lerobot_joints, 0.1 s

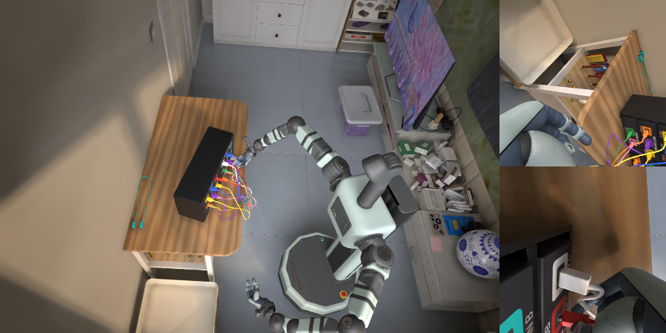R joints 117 69 -9 78 -27 -10 104, 478 -565 46, 97 19 -16, -14 -9 -99, 0, tips 5 36 101, 13 51 105, 6 38 53, -8 36 47. L joints 100 49 40 86 -22 -34 54, 556 134 187, -1 -98 18, -50 16 85, 15, tips 12 -20 105, 13 -59 106, 6 -37 62, -8 -34 55. Torso joints 713. Base. Camera 733 476 1658, -18 -52 -83, -97 25 5
{"right_j1.pos": 117.1, "right_j2.pos": 69.1, "right_j3.pos": -9.0, "right_j4.pos": 77.8, "right_j5.pos": -27.0, "right_j6.pos": -10.4, "right_j7.pos": 104.5, "right_grip.pos": 0, "right_thumb_x.pos": 5.4, "right_thumb_y.pos": 35.5, "right_thumb_z.pos": 101.4, "right_index_x.pos": 13.5, "right_index_y.pos": 51.4, "right_index_z.pos": 105.5, "right_middle_x.pos": 5.8, "right_middle_y.pos": 37.8, "right_middle_z.pos": 52.6, "right_ring_x.pos": -8.2, "right_ring_y.pos": 35.8, "right_ring_z.pos": 47.1, "left_j1.pos": 100.2, "left_j2.pos": 48.7, "left_j3.pos": 40.0, "left_j4.pos": 86.3, "left_j5.pos": -21.7, "left_j6.pos": -34.4, "left_j7.pos": 54.3, "left_grip.pos": 19, "left_thumb_x.pos": 12.1, "left_thumb_y.pos": -19.9, "left_thumb_z.pos": 104.8, "left_index_x.pos": 13.1, "left_index_y.pos": -58.9, "left_index_z.pos": 105.8, "left_middle_x.pos": 5.7, "left_middle_y.pos": -36.7, "left_middle_z.pos": 62.1, "left_ring_x.pos": -8.5, "left_ring_y.pos": -33.7, "left_ring_z.pos": 55.4, "t1.pos": 712.9, "forward.pos": 0.0, "left.pos": 0.0, "turn_left.pos": 0.0}

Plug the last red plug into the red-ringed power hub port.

{"right_j1.pos": 116.3, "right_j2.pos": 68.4, "right_j3.pos": -7.4, "right_j4.pos": 77.4, "right_j5.pos": -27.2, "right_j6.pos": -9.8, "right_j7.pos": 104.7, "right_grip.pos": 0, "right_thumb_x.pos": 16.9, "right_thumb_y.pos": 64.4, "right_thumb_z.pos": 84.2, "right_index_x.pos": 20.9, "right_index_y.pos": 14.5, "right_index_z.pos": 82.4, "right_middle_x.pos": 5.7, "right_middle_y.pos": 37.8, "right_middle_z.pos": 52.6, "right_ring_x.pos": -8.2, "right_ring_y.pos": 36.1, "right_ring_z.pos": 47.7, "left_j1.pos": 99.9, "left_j2.pos": 48.6, "left_j3.pos": 40.1, "left_j4.pos": 85.9, "left_j5.pos": -21.8, "left_j6.pos": -34.6, "left_j7.pos": 54.4, "left_grip.pos": 19, "left_thumb_x.pos": 12.0, "left_thumb_y.pos": -20.0, "left_thumb_z.pos": 104.8, "left_index_x.pos": 13.1, "left_index_y.pos": -58.9, "left_index_z.pos": 105.7, "left_middle_x.pos": 5.7, "left_middle_y.pos": -36.8, "left_middle_z.pos": 62.7, "left_ring_x.pos": -8.5, "left_ring_y.pos": -33.7, "left_ring_z.pos": 55.5, "t1.pos": 713.1, "forward.pos": 0.0, "left.pos": 0.0, "turn_left.pos": 0.0}
